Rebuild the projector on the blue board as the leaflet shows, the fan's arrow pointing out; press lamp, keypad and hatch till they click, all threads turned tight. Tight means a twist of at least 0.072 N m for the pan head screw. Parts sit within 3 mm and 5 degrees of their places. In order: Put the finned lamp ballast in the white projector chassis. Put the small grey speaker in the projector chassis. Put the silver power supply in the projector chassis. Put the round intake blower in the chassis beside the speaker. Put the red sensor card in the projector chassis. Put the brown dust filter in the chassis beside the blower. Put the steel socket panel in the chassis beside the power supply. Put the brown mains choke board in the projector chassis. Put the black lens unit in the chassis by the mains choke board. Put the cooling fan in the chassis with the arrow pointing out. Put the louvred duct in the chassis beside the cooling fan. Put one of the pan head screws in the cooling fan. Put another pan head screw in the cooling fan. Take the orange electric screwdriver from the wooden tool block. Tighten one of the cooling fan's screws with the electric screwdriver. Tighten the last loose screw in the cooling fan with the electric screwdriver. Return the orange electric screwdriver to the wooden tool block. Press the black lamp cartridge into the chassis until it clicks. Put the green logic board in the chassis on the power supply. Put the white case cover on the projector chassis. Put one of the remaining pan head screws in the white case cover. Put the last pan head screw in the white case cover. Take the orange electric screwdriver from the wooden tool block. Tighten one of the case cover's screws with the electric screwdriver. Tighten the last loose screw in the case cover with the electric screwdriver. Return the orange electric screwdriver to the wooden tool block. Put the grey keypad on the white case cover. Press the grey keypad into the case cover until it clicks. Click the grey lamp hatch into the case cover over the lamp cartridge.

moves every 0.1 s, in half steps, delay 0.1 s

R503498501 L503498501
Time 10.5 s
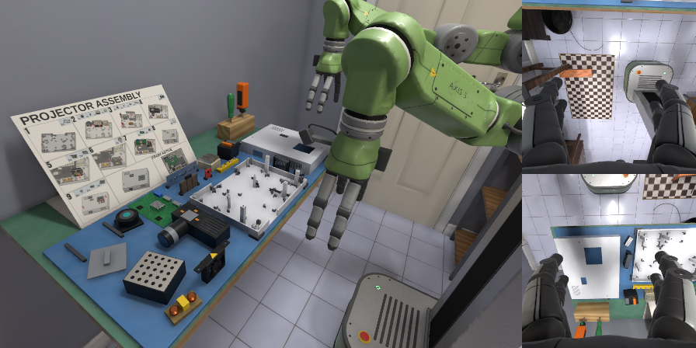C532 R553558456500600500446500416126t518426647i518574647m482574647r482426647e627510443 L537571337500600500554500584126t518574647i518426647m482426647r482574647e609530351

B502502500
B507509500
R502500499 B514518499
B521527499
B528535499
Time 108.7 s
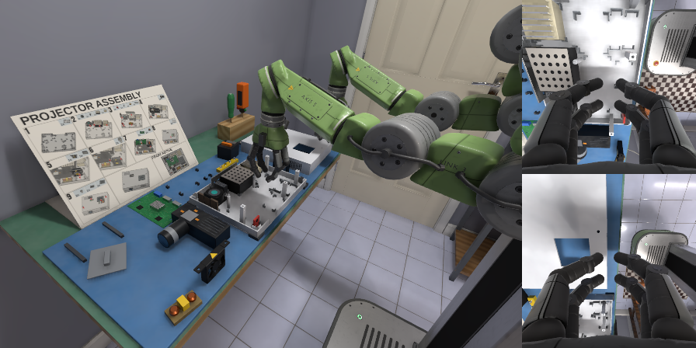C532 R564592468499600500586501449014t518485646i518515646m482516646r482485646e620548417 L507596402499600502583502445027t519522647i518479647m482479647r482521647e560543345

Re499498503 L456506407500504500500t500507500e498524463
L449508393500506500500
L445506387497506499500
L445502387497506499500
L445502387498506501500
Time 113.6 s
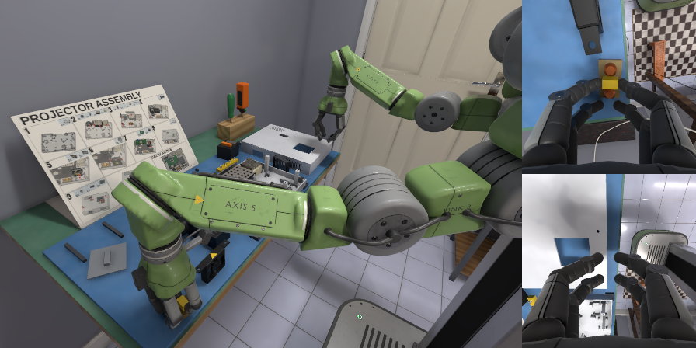C532 R564592468499600500586501449014t518485646i518515646m482516646r482485646e620548417 L466615317500600499573500432018t519518646i518484646m482487645r482512645e543554318

L501488497i500516494
L502474499
L502450499
L503430501
L513428516
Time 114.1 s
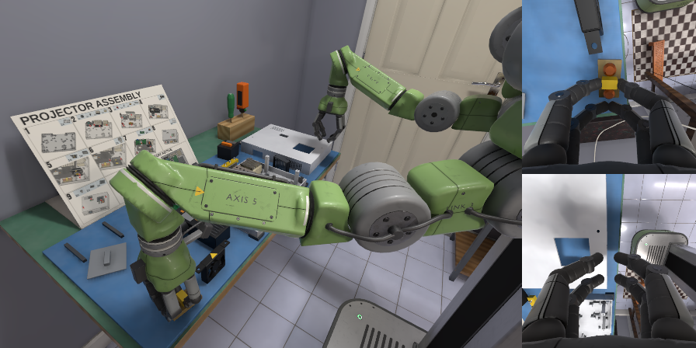C532 R564592468499600500586501449014t518485646i518515646m482516646r482485646e620548417 L466607318499600499573500432017t519517647i518484646m482493642r482506643e543550318

L524442537502498499500
L540462565502496499500
L554480589502494499500
L563490600499494498500
L565494603501492497500
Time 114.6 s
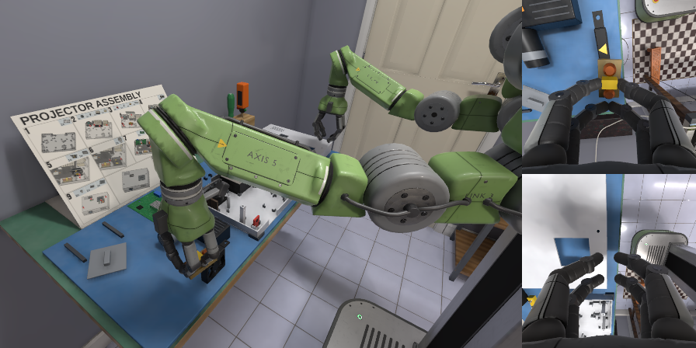C532 R564592468499600500586500449014t518485646i518515646m482516646r482485646e620548417 L475596334499600499575501434017t519517647i518484646m482493642r482506643e552546324

L565494606501492497500
L565496606502494499500
L565496606502494499500
L566498605502494499500
L566500605502494499500
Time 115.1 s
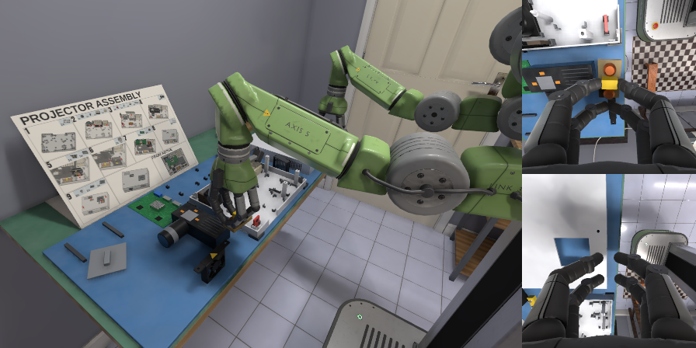C532 R564592468499600500586500449014t518485646i518515646m482516646r482485646e620548417 L492594362499600499579500439017t519517647i518484646m482493642r482506643e562544330

L565502606502492499500
L563504604503492498500
L564510602503494498500
L556520590502494499500
L545532573
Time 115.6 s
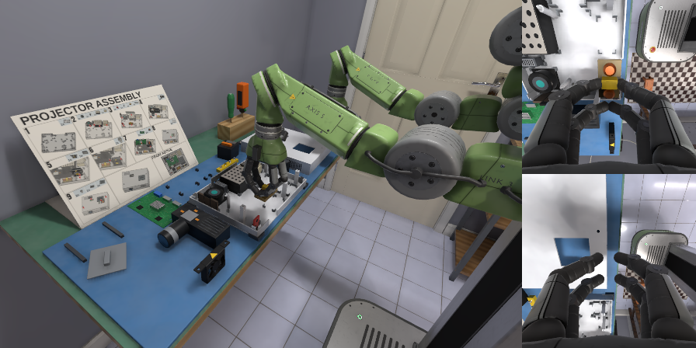C532 R564592468499600500586501449014t518485646i518515646m482516646r482485646e620548417 L509596390499600499583500444017t519517647i518484646m482493642r482506643e565543338

L528546544502498499500
L514554517
L505546504
L502530499
L501514497
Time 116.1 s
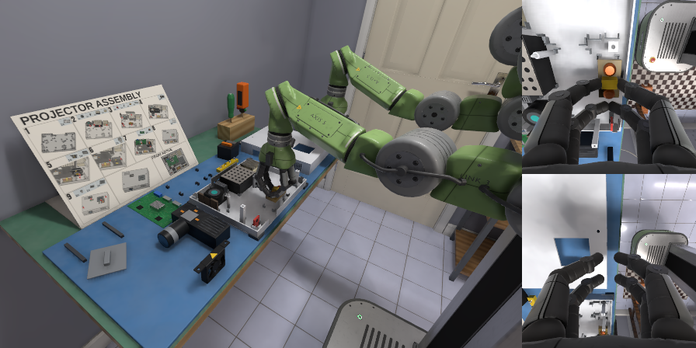C532 R564592468499600500586501449014t518485646i518515646m482516646r482485646e620548417 L514608398500600499584499445017t519517647i518484646m482493642r482506643e565548341

L501504497
hold
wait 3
L502498499
hold
L501498497
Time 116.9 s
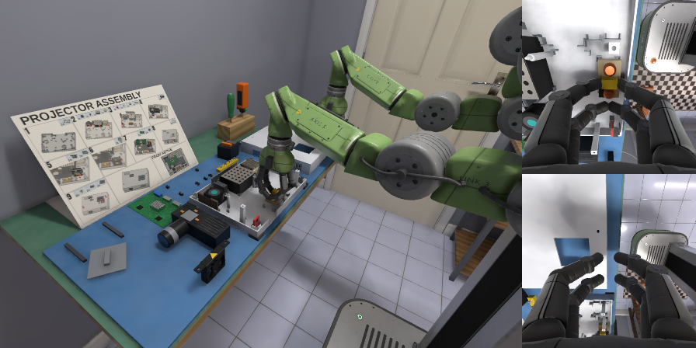C532 R564592468499600500586501449014t518485646i518515646m482516646r482485646e620548417 L514608398500600499584500445017t519517647i518484646m482493642r482506643e565548340

hold
L501498497
hold
L501500497
L498504497502498499500
L498510497
L498516497
L499518498e496514505
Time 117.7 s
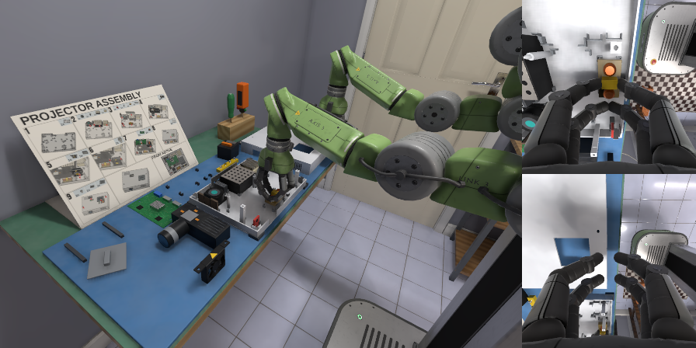C532 R564592468499600500586501449014t518485646i518515646m482516646r482485646e620548417 L514610398500600499584500446017t519517647i518484646m482493642r482506643e565549340

L501518497
L501514497
L501508497
L501504497
R501498497
